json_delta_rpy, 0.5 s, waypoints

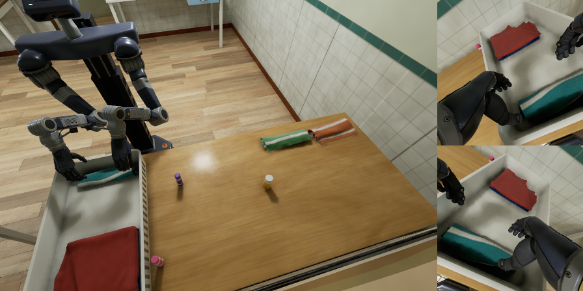R 526 -91 952, -12 18 -98, 99 -1 -12, 69, tips 15 5 125, 21 89 125, 4 89 125, -12 90 121, -28 91 109. L 527 78 952, -12 -17 -98, -99 0 12, 69, tips 15 -5 124, 21 -89 125, 4 -89 126, -12 -90 122, -27 -91 109. Base. Camera 1124 402 1733, -58 15 -80, 26 96 -1

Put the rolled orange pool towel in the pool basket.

{"right": {"position": {"x": 0.3, "y": 0.1, "z": 0.3}, "rotation": {"roll": -0.2, "pitch": -0.4, "yaw": 0.0}, "thumb": {"thumb_x": 0.1, "thumb_y": 0.1, "thumb_z": 0.0}, "index": {"index_x": 0.0, "index_y": -0.1, "index_z": 0.0}, "middle": {"middle_x": 0.0, "middle_y": -0.1, "middle_z": 0.0}, "ring": {"ring_x": 0.3, "ring_y": -0.2, "ring_z": -0.1}, "little": {"little_x": -0.3, "little_y": 0.0, "little_z": 0.0}}, "left": {"rotation": {"roll": -0.1, "pitch": 0.0, "yaw": 0.0}, "thumb": {"thumb_x": 0.1, "thumb_y": 0.1, "thumb_z": 0.0}, "index": {"index_x": 0.0, "index_y": 0.1, "index_z": 0.0}, "middle": {"middle_x": 0.0, "middle_y": 0.1, "middle_z": 0.0}, "ring": {"ring_x": 0.1, "ring_y": 0.2, "ring_z": 0.0}, "little": {"little_x": -0.6, "little_y": -0.1, "little_z": 0.0}}, "base": {"forward": 0.0, "left": 74.9, "turn_left": 0.0}}
